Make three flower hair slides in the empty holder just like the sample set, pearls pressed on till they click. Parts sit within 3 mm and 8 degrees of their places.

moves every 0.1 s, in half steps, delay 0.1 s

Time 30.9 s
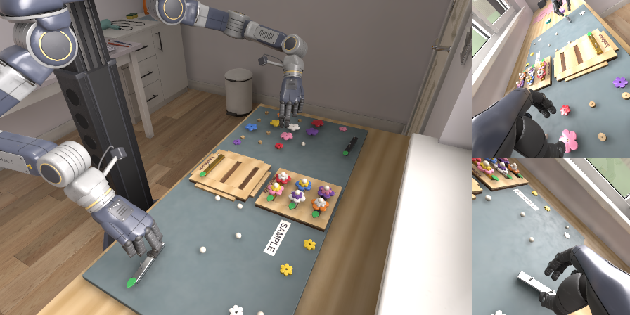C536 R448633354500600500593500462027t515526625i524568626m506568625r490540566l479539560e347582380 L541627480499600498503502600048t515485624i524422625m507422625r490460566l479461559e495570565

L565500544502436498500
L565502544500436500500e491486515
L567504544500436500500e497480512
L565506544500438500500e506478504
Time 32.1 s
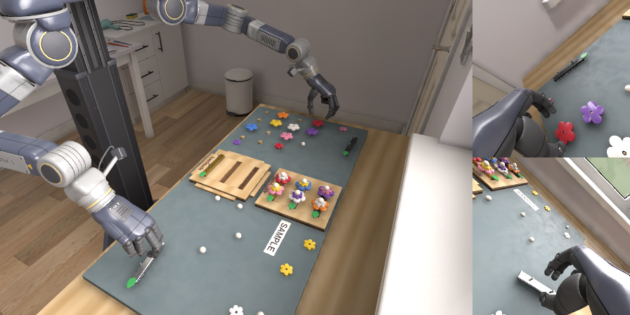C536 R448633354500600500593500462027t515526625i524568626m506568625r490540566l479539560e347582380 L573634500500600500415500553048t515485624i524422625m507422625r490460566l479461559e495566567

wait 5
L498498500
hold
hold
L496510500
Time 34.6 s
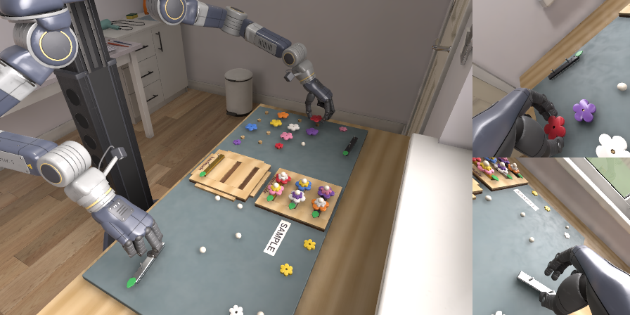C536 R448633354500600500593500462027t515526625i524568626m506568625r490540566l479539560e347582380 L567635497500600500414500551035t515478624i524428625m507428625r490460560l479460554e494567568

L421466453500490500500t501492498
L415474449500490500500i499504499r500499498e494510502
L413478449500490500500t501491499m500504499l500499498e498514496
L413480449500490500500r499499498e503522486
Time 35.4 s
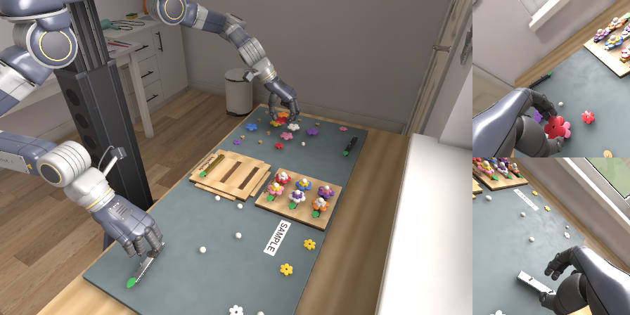C536 R448633354500600500593500462027t515526625i524568626m506568625r490540566l479539560e347582380 L530625474500600500407500537034t515477624i524428625m507428625r490458556l478458551e494575563

L413488447500490500500e526532439
L413490447500490502500e528532428
L411492449500490502500e525534415
L411492449500490500500e522536405
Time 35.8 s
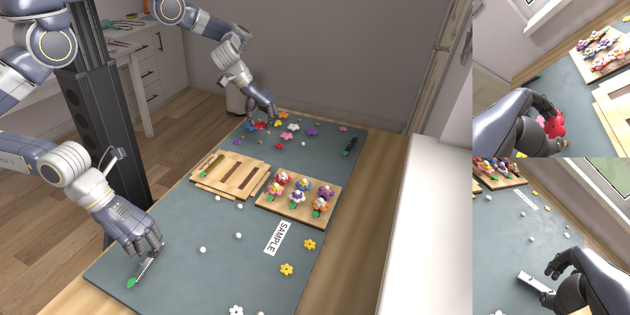C536 R448633354500600500593500462027t515526625i524568626m506568625r490540566l479539560e347582380 L511623462500600500405500530034t515477624i524428625m507428625r490458556l478458551e500583548

L413494449500490500500e514534395
L413496449500490500500e507534388
L415498451500490500500e495532387
L423502455500490500500e486526399
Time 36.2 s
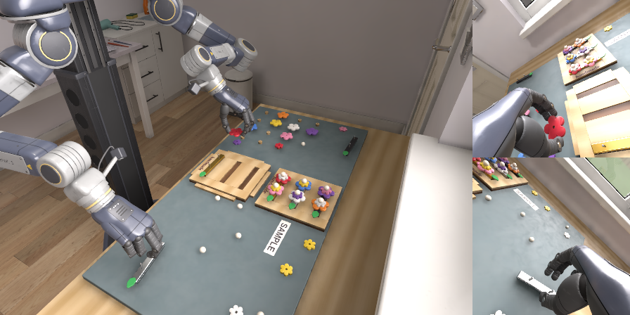C536 R448633354500600500593500462027t515526625i524568626m506568625r490540566l479539560e347582380 L492622451501600500403501522034t515477624i524428625m507428625r490458556l478458551e501590524

L436504464500492502500e483520419
L461514480
L484520493
L496514502
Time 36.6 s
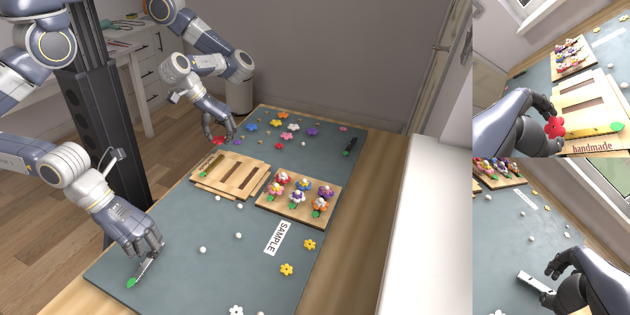C536 R448633354500600500593500462027t515526625i524568626m506568625r490540566l479539560e347582380 L483625445500600500402500519034t515477624i524428625m507428625r490458556l478458551e498594513

L500504504
L500500502
hold
hold
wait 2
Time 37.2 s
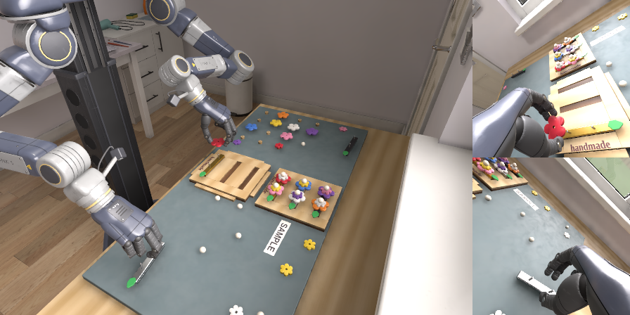C536 R448633354500600500593500462027t515526625i524568626m506568625r490540566l479539560e347582380 L483626445500600500402500519034t515477624i524428625m507428625r490458556l478458551e498594513

L502500504
hold
hold
hold
R502510500 L496516498502500498500
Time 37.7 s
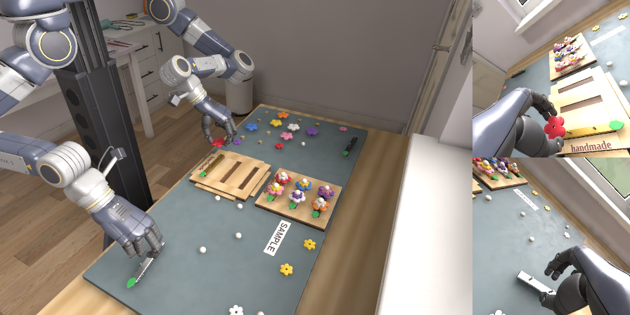C536 R448633354500600500593500462027t515526625i524568626m506568625r490540566l479539560e347582380 L483626445500600500402500519034t515477624i524428625m507428625r490458556l478458551e498594514

R504522500 L492534494
R504532500 L494540496
R502536500t500505500i500495500m500497501 L498536500500498500500
R502530502t500506500i500494500m500489501 L500524502
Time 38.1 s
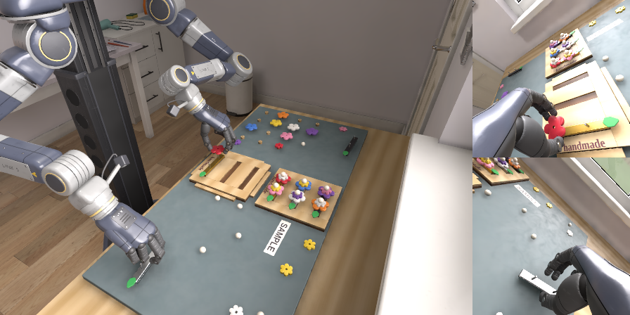C536 R449640354500600500593500462026t515527625i524567626m506568625r490540566l479539560e348585381 L482634444500600501402500518034t515477624i524428625m507428625r490458556l478458551e496596514

R500522502t500506500i500494500m500490500 L498512502500500500500
Rt500505500i500494500 L498506502
R498502502t500501500i500499500m500498499 L500506502
Rt500505498i500498499m500497498r500500499l500500499
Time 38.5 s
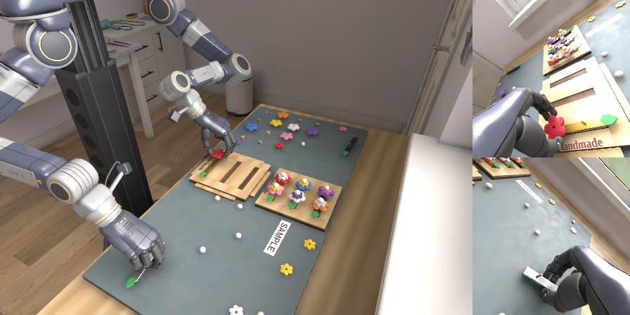C536 R449643354500600500593500462014t515531625i524560626m506560626r490540566l479539560e349586382 L482636444500600501402500518034t515477624i524428625m507428625r490458556l478458551e495597515

Rt500509497i499497498m500495498r500500497l501500497
hold
Ri499496499m500494498r500500497
Rr500500497l501501497 L500500502
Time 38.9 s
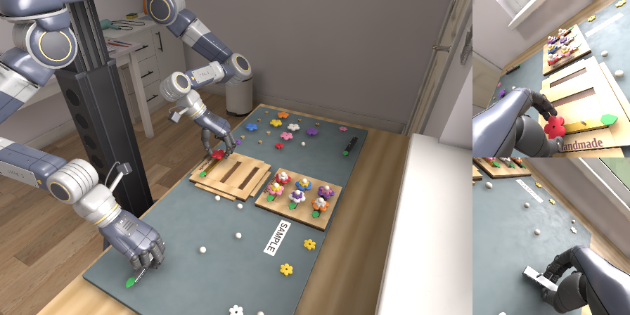C536 R449643354500600500593500462012t515532624i523560625m506559626r490540563l479539557e349586382 L482636444500600501402500518034t515477624i524428625m507428625r490458556l478458551e495597515

Ri500497499 L500508502e504496500
Rr500500497 L498516504
Rr500500497l500500498 L500516504
R500496502 L500510502t500494499i500503500m500503499
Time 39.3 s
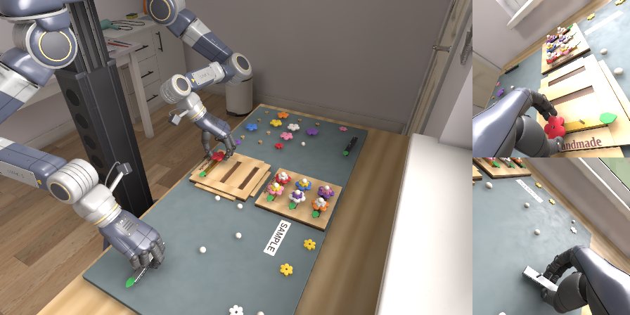C536 R449643354500600500593500462012t515532624i524560625m506559625r490540560l479540554e349586382 L482639444500600501402500518034t515477624i524428625m507428625r490458556l478458551e495597515

R500488502r500501497l500500498 L500504502t500498500i500501500m500501500
R500480504 Lt500501500i500499500m500499500
R505474512 Lt500502500i500498500m500498500
R513472525498500500500r499501499l500501499 L498496502t500503500i500496500m500496500
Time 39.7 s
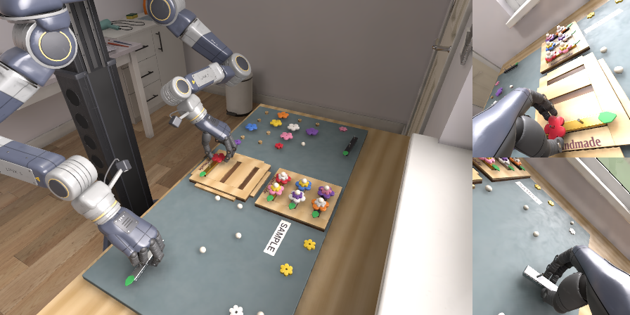C536 R449640355500600500593500462012t515532624i524560625m506559626r490541557l479540552e348585382 L482640444500600501402500518037t515479625i524427625m507426625r490458556l478458551e495597515

R520476537 L498482502t500504500i500496500m500496500
R527480550498502502500 L502464502t500495500i500505500m500505500r500502510l501503509
R531484558t501509497r500502499l500501499 L516450505500502500500i500505500m500505500
R534486562498504500500 L534446508500504500500i500505500m500505500e523474509
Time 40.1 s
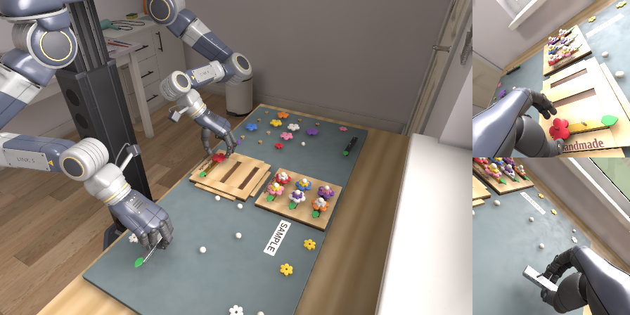C536 R455635364499600499592500461012t515532624i524560625m506559626r490542556l478541551e353589382 L484633444500600501402500519034t515477625i524429625m507428625r490460563l479461558e497595515

R536488564498504500500 L561456514500506500500t501499500l500500502e532466536
R536490564498502502500 L585470517500510500500t501495499i499503499m500503499r500500499l500499499e530464560
R534492564498502502500 L599480520500510500500t500499500i500502500m500503500r500501500l500499500e524464570
R534492564498502500500 L601484520498510500500t500497500m500502500r500501500e516466569
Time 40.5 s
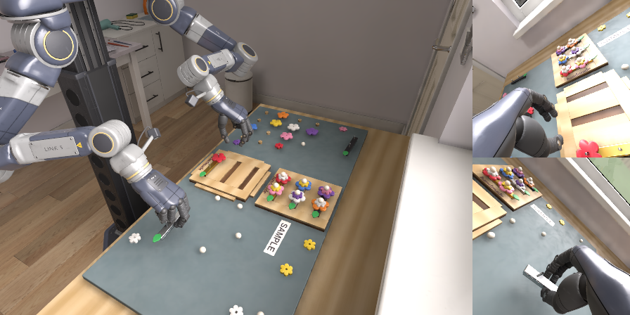C536 R462633378499600498591500459012t516533624i524560625m507559626r490543556l478542551e362597382 L501625447500600502403500525027t515473624i523432625m507431625r490460565l479461559e503588526

R534492562498502500500 L599488518498510500500t500494499i500503500m500503500r500500498l500500498e510468563
R534494562498502502500 L599490518500510498500t500501500i500501500m500501500r500499500l500501500e507472553
R534494562498504502500 L599492518500510498500e505472548
R534496562 L599494518498512500500i500499500m500499500r500500502e503472542
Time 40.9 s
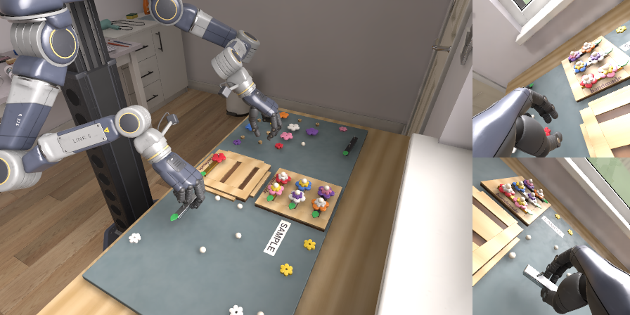C536 R470632392498600496590500457012t516533624i524560625m507559626r490543556l478542551e375604385 L523624451501600501405500533024t515472624i524433625m507433625r490460565l478461559e505581538

R534496564498502500500 L599496518498512500500e504474534
R534496564498502500500 L599498520500510500500e505478522
R534496562498504500500 L599498518500510500500e505480514
R532498562 L599500518498510500500e508480508
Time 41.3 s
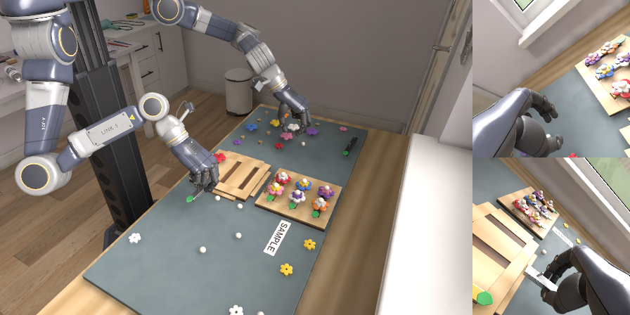C536 R478631405497600495589500455012t516533624i524560625m507559626r490543556l478542551e389609390 L546623455500600501409499541027t515474624i524432625m507432625r490460566l478461559e506576543

R532498562498502500500e569508514 L597502516498510498500e510480501
R534498562498502500500e574500508 L597502516498510498500e513482491
R534498562498502500500 L597504516500512500500e513484483
R532500562498502500500 L597508516500512500500e516486471
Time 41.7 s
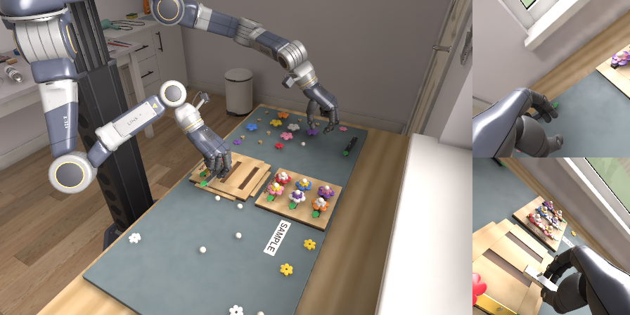C536 R486631419497600493588500453012t516533624i524560625m507559626r490543556l478542551e404610393 L568624459500600501412499548027t515474624i524432625m507432625r490460566l478461559e508571542

R531502556498502500500 L595512516498510498500e516488463
R527504550 L591516516498510498500
R520508539500502500500 L577522513500508498500
R512512529 L558530508500506500500
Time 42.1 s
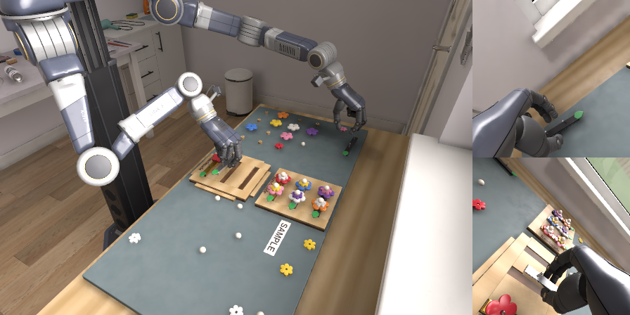C536 R492632430496600492587500451012t516533624i524560625m507559626r490543556l478542551e416608396 L589628463500600500416500554027t515474624i524432625m507432625r490460566l478461559e511569533

R505514514t499508498 L532532504500504500500
R500514504 L508528500
L496516500
hold
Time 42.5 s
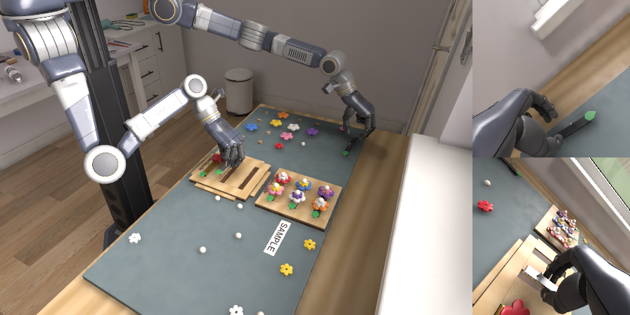C536 R493635432496600492587500451012t515532624i524560625m507559626r490543556l478542551e417608397 L593634463500600500417500556027t515474624i524432625m507432625r490460566l478461559e512571527

hold
R498500500
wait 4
L496496498
R496500498 L494496498
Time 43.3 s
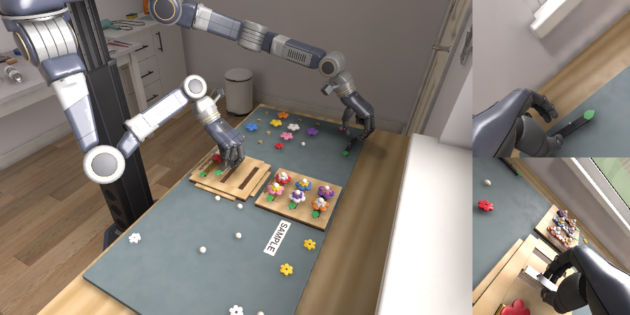C536 R493635432496600493587500451012t515532624i524560625m507559626r490543556l478542551e417608397 L593634463500600500417500555027t515474624i524432625m507432625r490460566l478461559e512571527

hold
hold
hold
R500506498500496504500 L498508502
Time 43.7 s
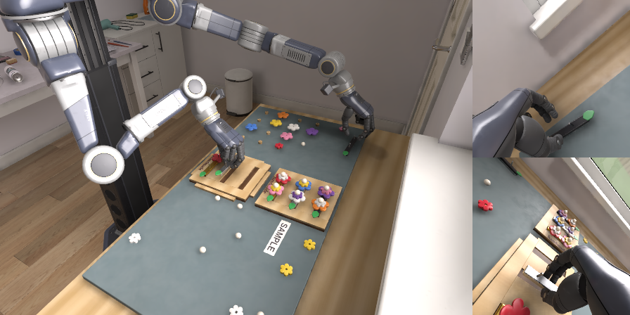C536 R493635431496600493587500451012t515532624i524560625m507559626r490543556l478542551e416609397 L593634463500600500417500555027t515474624i524432625m507432625r490460566l478461559e512571528

R502512496500492506500 L498520504500498500500
R502514498 L496528504
R498512500 L496532502t500496500i500503500m500504500
R496508500502500498500 L496528500t500492500i500508500m500508500
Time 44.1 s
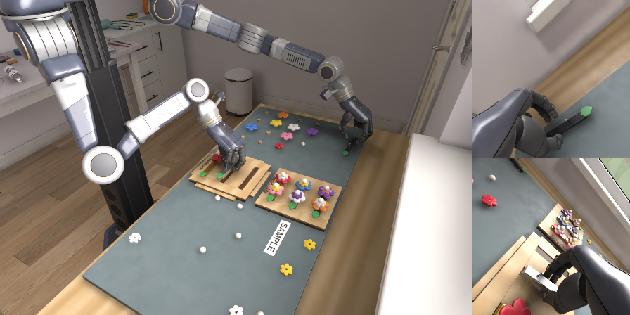C536 R493638431493599492589502455012t515532624i524560625m507559626r490543556l478542551e416609397 L593640464500600500416500555026t515474624i524433625m507433625r490460566l478461559e511574526

R498506498 L496520500t500495499i500502500m500502500r500500499
R498506498504500496500 Lt500498500i500502500m500502500r499500500
R496504498508500494500 L498500500t500497500i500505500m500505500r499500500
R496502498510500495500 Lt500498500i500504500m500505500r500500501
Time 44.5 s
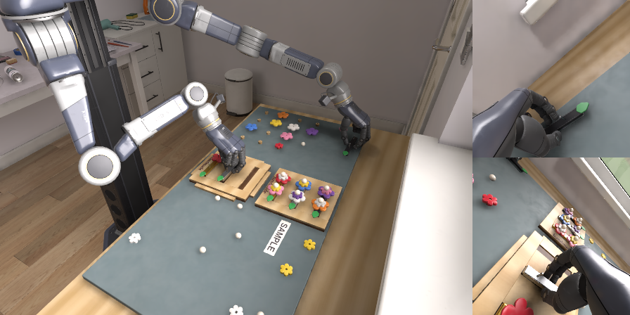C536 R493640431496600496589502455012t515532624i524560625m507559626r490543556l478542551e412610397 L592643464500600500416500555016t515468624i524438625m507438625r489460566l478461559e510575525

R496502498508500496500 Lt500496500i500505500m500505500r501500500
R496500498504500496500 Lt500497499i500501499m500501499
Lt501492498i499502499m499502498r500500497l501499498
Lt501491497i499503499m499503498
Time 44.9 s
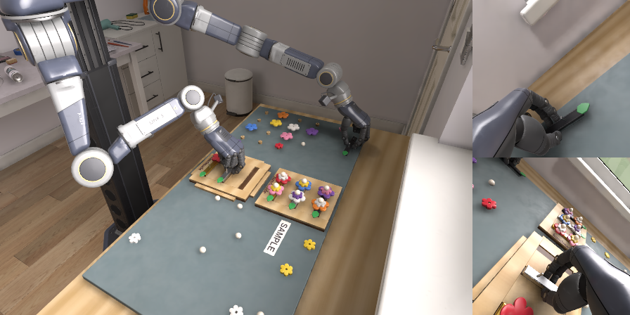C536 R493640431498600500589501455012t515532624i524560625m507559626r490543556l478542551e409611398 L592643464500600500416500555013t515468624i524440625m507440625r490460565l479461559e510575525

R498500500 Lt501491497i499504499m500504498r500500497l501499497
Rt500506499i500498500m499496499e506496492 Li499505499r500500497
R498502500500498500500t500502500i500499500m500499500 Lt500492498r500500497l500500498
Rt500499500i500501500m500501500 L498494500r500500497l500500498
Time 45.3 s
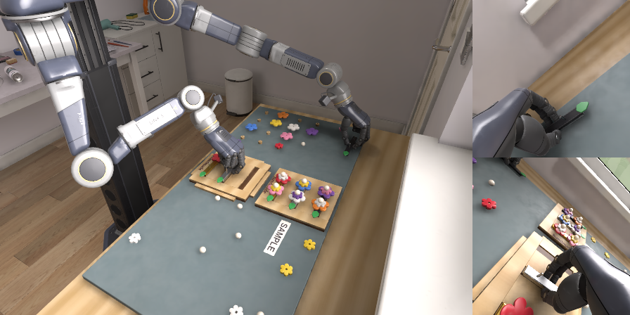C536 R493640431498600500589501455012t515532624i524560625m506559626r490543556l478542551e410611397 L592643464500600500416500555012t515467624i523440626m507440625r490460562l479460556e510575525

Rt500498500i500503500m500503500 L498480500
R498498500t500497500i500504500m500504500 L494464500r500500497l500499498e507482514
R498484500t500496500i500504500m500505500 L475452490500498498500
R494468498i500503500 L451450479502498498500r500499497l500499498
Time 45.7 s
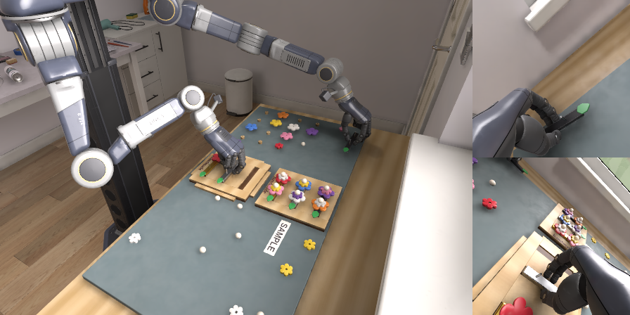C536 R493639431498600500590502455019t515529624i524564625m506563625r490543556l478542551e410611396 L591637463500600500416501554012t515467624i523440626m507440625r490460559l479460553e511573529

R477458483502492500500t500489500i500511500m500512500r500499502l500499501 L428458470
R462460464504484498500t500487500i500514500m500516500r500498506l501498505 L414470463502498500500
R451472451504480498500m500513500r500498505l500498504 L414480461502498500500r499499499l500499498e497498514
R449480449504478498500r500497505l501499506 L422486463502498498500e500498504
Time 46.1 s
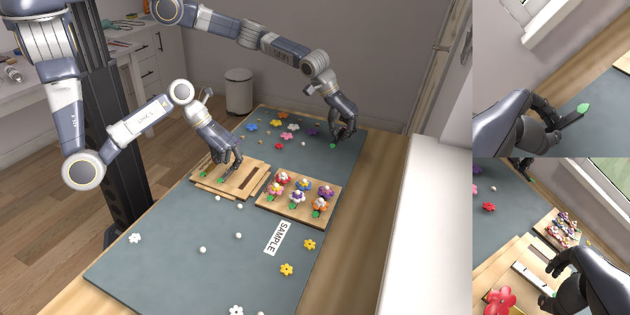C536 R486631424499600502593502465045t515517624i524577625m506578625r490541560l478540554e400612395 L574630455501600501415500553012t515467624i523440626m507440625r490459557l478459552e510572536

R449484447504476498500i500502500r500498503e417490477 L428488468
R443488442504474498500t500499500r500499503l501500504e414462437 L424492465502498500500t501492498m499504499r500498499
R436492436504472498500l500500502e402444424 L418492463
R430496430506470498500r500500502 L408494458502498500500
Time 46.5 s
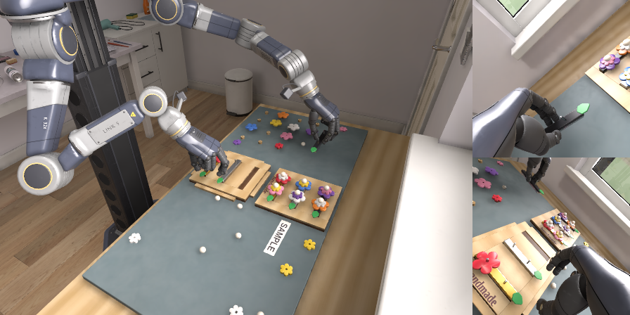C536 R475629412500600505599501484049t515515624i524579625m506579625r490539564l479539559e381605384 L558628448502600502415501552012t515467624i523440626m506440625r490457556l478458550e509573536

R426496427506468498500r500501501 L402494456504498498500
R424496427506468500500r500501501 L400496456e502510462
R426498427508466500500r500501501 L402498456502498500500e503508456
R428500430508466500500e423426489 L404502456502498500500e501510448
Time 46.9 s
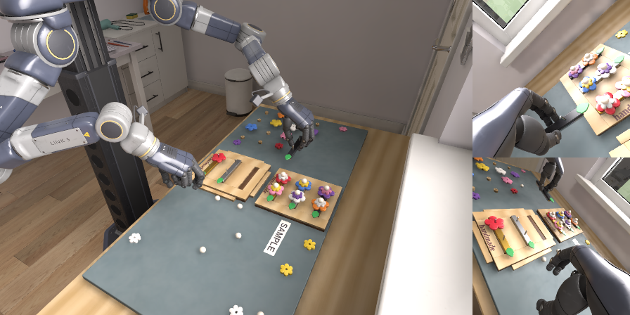C536 R459628396499600509600500509050t515514624i524579625m506579625r490540565l478539559e357587376 L536627438503600504414500551012t515467624i523440626m506440625r490457556l478458550e510575528

R428500430506468500500e440444500 L404504456502498498500e498512442
R430500430506466500500e458458503 L404506456502498498500e496514436
R430502432508466500500 L406510458502498500500e492514431
R439502442506470500500 L416516463502498500500
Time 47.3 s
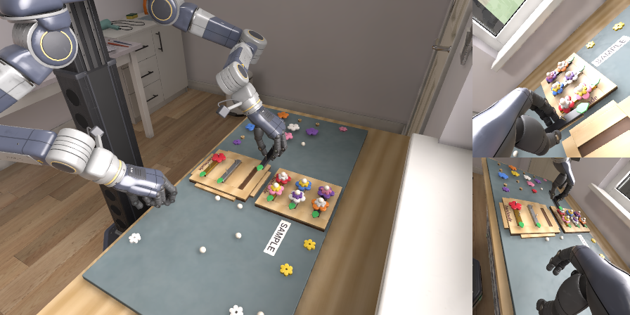C536 R443629380496599514594499533050t515514624i524579625m506579625r490540566l478539559e346577377 L516629428504600506413501549012t515467624i523440626m506440625r490457556l478458550e509579515

R449502453504474500500 L432520472
R462502466504480502500 L459526483502500500500
R475502478502488502500 L484528495
R487500489500494500500 L496518502
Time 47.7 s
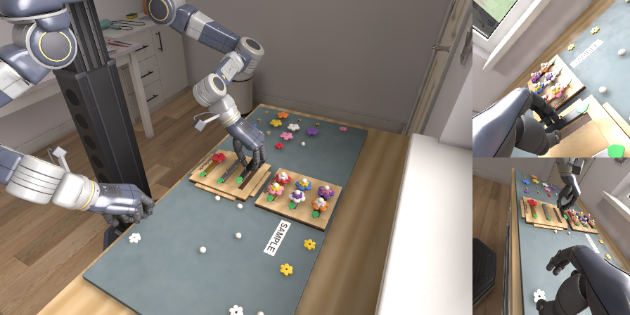C536 R434629371493599516588498547050t515514624i524579625m506579625r490540566l478539559e345576377 L506634423504600508413500549012t515467624i523440626m506440625r490457556l478458550e506582507

R494500498500498500500 L500506504
hold
hold
hold
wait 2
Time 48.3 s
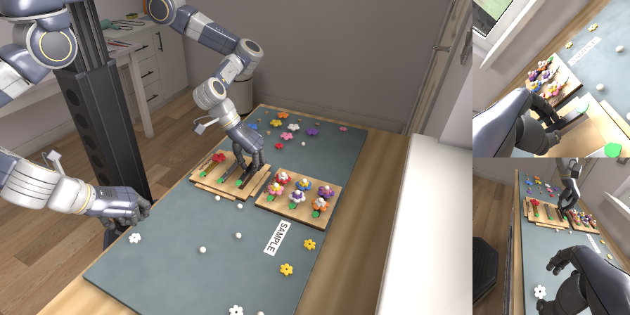C536 R434629371493598516588498548050t515514624i524579625m506579625r490540566l478539559e345576377 L506635423504600508413500549012t515467624i523440626m506440625r490457556l478458550e506583508

R502498506 L502498504
L504498504
hold
hold
hold
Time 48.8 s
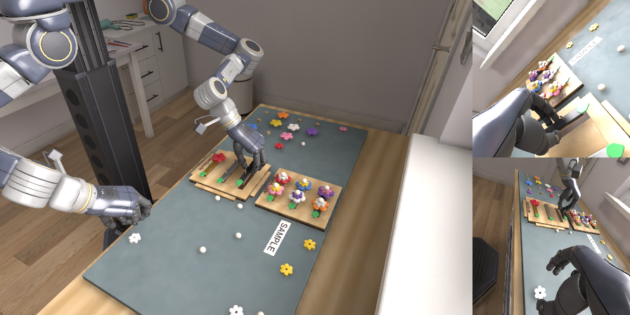C536 R434629371493598516588498548050t515514624i524579625m506579625r490540566l478539559e345576377 L506635423504600508413500549012t515467624i523440626m506440625r490457556l478458550e506583508

Rt500499500i500502501
Rt499494501i498508502m499492497
Rt499485501i495517501m499477482
Rt500478499i494522498m499468464
Rt501480498i494518497m500476458
Ri496510497m501487471
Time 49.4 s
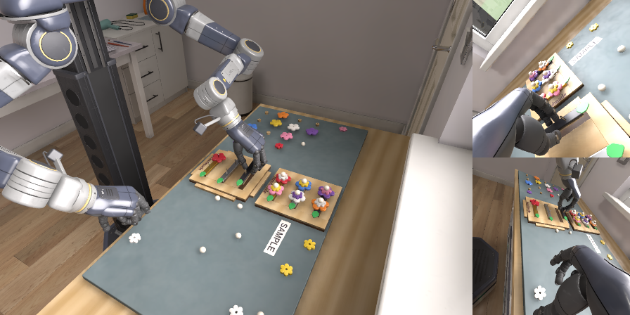C536 R434629371493598516588498548066t515494624i518602625m505547591r490540566l478539559e345576377 L506635423504600508413500549012t515467624i523440626m506440625r490457556l478458550e506583508

hold
Ri499500500m501498493
Rt500499500m500500495
hold
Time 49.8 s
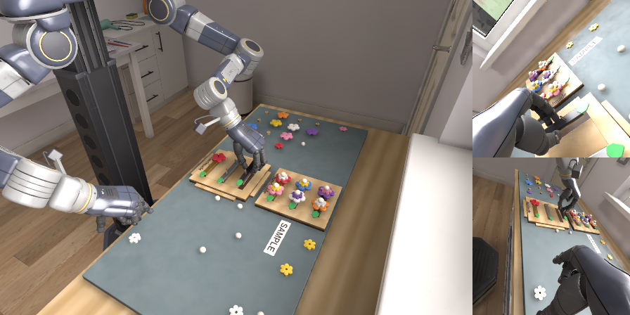C536 R434629371493598516588498548070t515488623i516604624m506543575r490540566l478539559e345576377 L506635423504600508413500549012t515467624i523440626m506440625r490457556l478458550e506583508

Ri500499500
R500504502t500509501i500490501 L498504502t500492498
R500512502t500514501i500489501 L496512502496504498500
R500520502t500514501i500486495 L496516502
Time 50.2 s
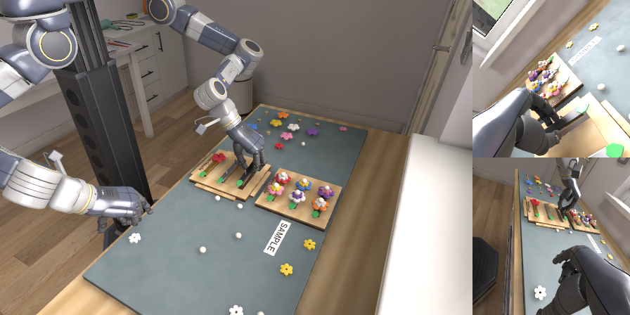C536 R434631371493598516588498548061t515494624i516596625m506544574r490540566l478539559e346576377 L506636423505600507413501550012t515467624i523440626m506440625r490457556l478458550e505583509

R498528502i500487489e504506500 L498514502
R498530502i500486483 L500510502
R500528502i501489487 L500508502498500502500
R500524502t500500497i501490493 L500506504496500502500e501498510
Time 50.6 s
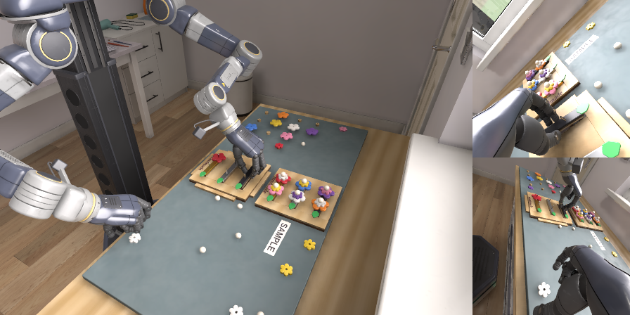C536 R434637371493598516588498548042t515504625i516578609m506544574r490540566l478539559e346579378 L506639423505600506414501551012t515467624i523440626m506440625r490457556l478458550e505585509

R500518504t500506492i500497498 L502504506492500504500
R500510504t500512484i500496500 L502504506492500506500
Rt500511484 L500504504492500506500
Rt500509489 L500502504492500504500
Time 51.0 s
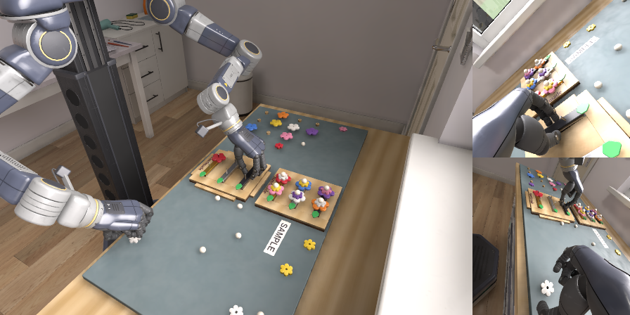C536 R434640371493598516588498548028t516515611i517572608m506544574r490540566l478539559e347580379 L506640424501600500414501550012t515467624i523440626m506440625r490457556l478458550e504585513

Rt500505498
Rt500501500i501496499m500500499r500500499
Rt501503499i500499500m501500500r500500501
Rt500501498i500499500m501500500r499500500
R500504500t501503498i500502500m500500501r500500501 Lt500496499i500502499m500502499
